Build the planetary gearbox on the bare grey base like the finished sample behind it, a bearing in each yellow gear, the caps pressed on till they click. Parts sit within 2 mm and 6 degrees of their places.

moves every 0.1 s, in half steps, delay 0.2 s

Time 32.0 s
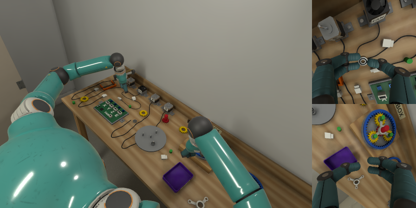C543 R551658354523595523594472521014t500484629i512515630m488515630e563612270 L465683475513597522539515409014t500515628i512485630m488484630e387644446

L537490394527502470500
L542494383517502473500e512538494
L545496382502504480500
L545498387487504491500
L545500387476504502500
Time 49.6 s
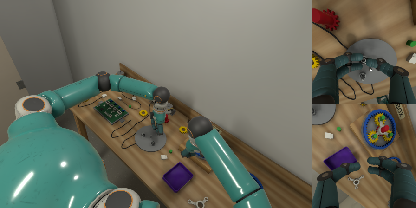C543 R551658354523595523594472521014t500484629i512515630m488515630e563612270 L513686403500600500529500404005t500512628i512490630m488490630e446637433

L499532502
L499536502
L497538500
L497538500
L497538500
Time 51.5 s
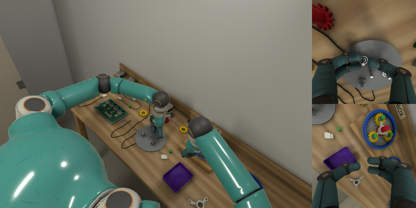C543 R551659354523595523594472521014t500484629i512515630m488515630e563612270 L513691402500600500529500404018t500519629i512484630m488484629e445640432

L512464524504494488500t500501500i500499500
L525466548506488477500i500501500
L536476573506484482500
L545484589503482492500
L545490582497484508500
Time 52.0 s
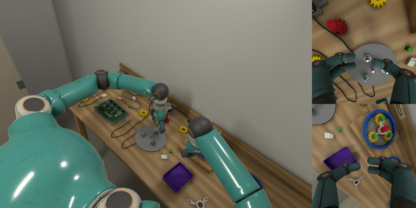C543 R551658354523595523594472521014t500484629i512515630m488515630e563612270 L516682408508600503533500406034t500526630i512475631m488475630e443635434

L537492561493488517500
L522496538494492515500
L510498520496496509500
L504498508
L502500504
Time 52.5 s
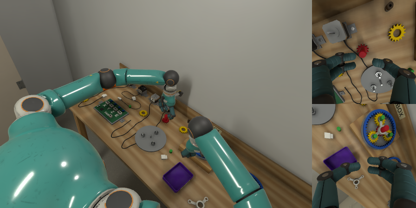C543 R551658354523595523594472521014t500484629i512515630m488515630e563612270 L526679426502600501545500411034t500526630i512475631m488475630e451630429

hold
hold
hold
L498510499
L498520499
L498526499
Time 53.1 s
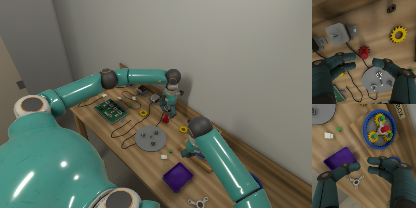C543 R551658354523595523594472521014t500484629i512515630m488515630e563612270 L526679427500600500546500411034t500526630i512475631m488475630e452630428

L498530499502500501500
L500530500
L500526500
L500518500
L500510500
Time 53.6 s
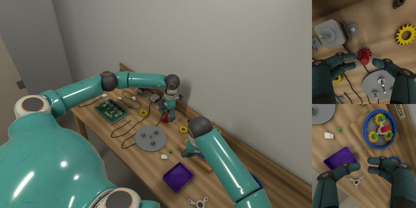C543 R551658354523595523594472521014t500484629i512515630m488515630e563612270 L526686427500600501546501411034t500526630i512475631m488475630e452633428

L500504500
hold
hold
L500502503t500496500i500504500m500504500
Lt500488500i500512500m500512500
Li500512500
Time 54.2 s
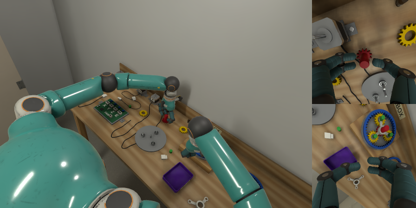C543 R551658354523595523594472521014t500484629i512515630m488515630e563612270 L526688427500600501546501411034t500526630i512476631m488475630e452635428

Lt500490500i500510500m500511500
Lm500505500
Lt500505499i500500499m500500499
Lt500503497i500502498m500502498
Lt500500496i500503497m500503497
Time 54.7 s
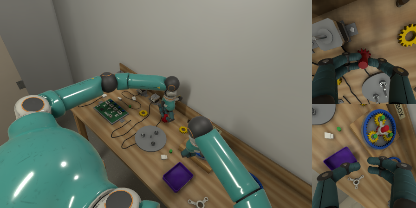C543 R551658354523595523594472521014t500484629i512515630m488515630e563612270 L526688427500600501546501411012t500515631i512486632m488485632e452635428

Lt500499498
Lt500497499i500503499m500504499
Lt500498500i500503500m500503500
L500496500
L500492500t500497500m500503499
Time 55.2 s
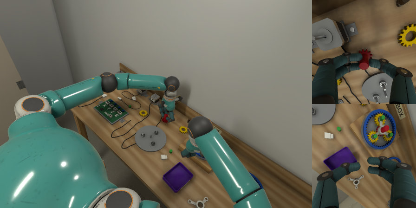C543 R551658354523595523594472521014t500484629i512515630m488515630e563612270 L526688427500600501546501411012t500517628i512488629m488487630e452635428

L500484500i500503499m500504499
L498476499500500497500
L492454487505498486500
L481438472510498475500
L460442442509498477500
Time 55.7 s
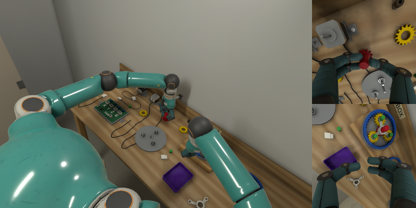C543 R551658354523595523594472521014t500484629i512515630m488515630e563612270 L526684427502600501546500411012t500517629i512489631m488488631e451633429

L443460415502496487500
L438482401497496498500t500496498i500504498
L439498400494498508500t500495498m500505497
L449512417493498517500
L463520439491498523500e522500486
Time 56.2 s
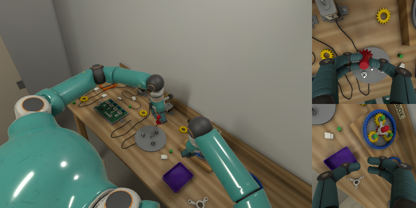C543 R551658354523595523594472521014t500484629i512515630m488515630e563612270 L513673407515599506548498413012t500517629i512489631m488488631e440631437

L480522463493498520500t500496499e518492488
L493518483495500514500t500497499m500504498e513490492
L497512493
hold
L500502500
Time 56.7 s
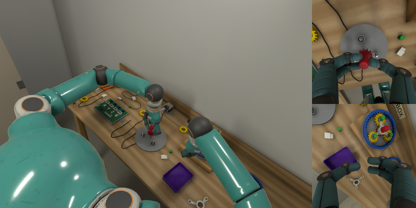C543 R551659354523595523594472521014t500484629i512515630m488515630e563611270 L506677395500600501550500413011t500517629i512489631m488488631e443630435

hold
hold
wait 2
L500502500500498503500
L500504500504496505500
L502506501508496506500
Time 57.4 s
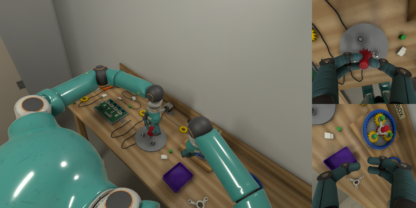C543 R551658354523595523594472521014t500484629i512515630m488515630e563612270 L506678395500600500550500413011t500517629i512489631m488488631e444630435

L502508501508496506500e514486491
L500510500506498505500e509482494
L500510500e504484498
L500510500e500492500
L500508500
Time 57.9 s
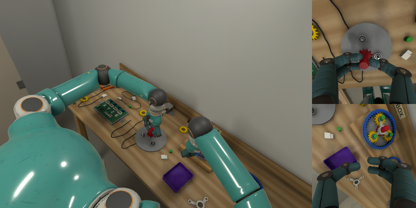C543 R551659354523595523594472521014t500484629i512515630m488515630e563612270 L506680396495600506552508415011t500517629i512489631m488488631e446628433

L500510500
L500512500
L500512500
L500510500
L500510500
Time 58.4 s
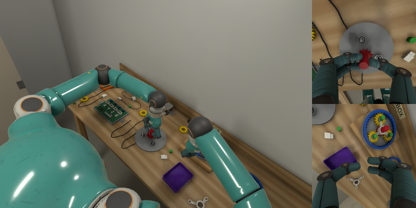C543 R551658354523595523594472521014t500484629i512515630m488515630e563612270 L506683396495600506552508415011t500517629i512489631m488488631e446628433

L500510500
L500510500
L500510500
L500508500
L500504500
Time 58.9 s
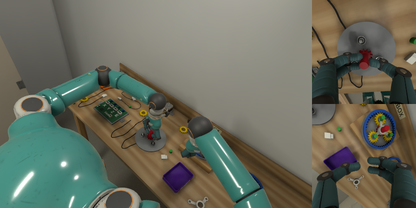C543 R551658354523595523594472521014t500484629i512515630m488515630e563612270 L506686396495600506552508415011t500517629i512489631m488488631e446629433

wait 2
Lt500499500i500502500m500502499
L500500500t500501500i500501500m500501500
Lt500502500i500498500m500498500
Lt500503500i500497500m500497500
L500498500t500504500i500495500m500495500
L500496500t500507500i500490500m500490500
L500488500t500514502i500482500m500483500
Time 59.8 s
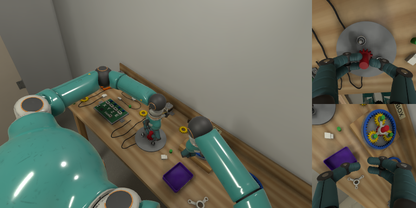C543 R551658354523595523594472521014t500484629i512515630m488515630e563612270 L506686396495600506552508415015t500519629i512488631m488487631e446630433

L500480500i500483501m500484501
L500470500
L499462502501500498500t500503500
L495456514503508490500
L489454532505518479500
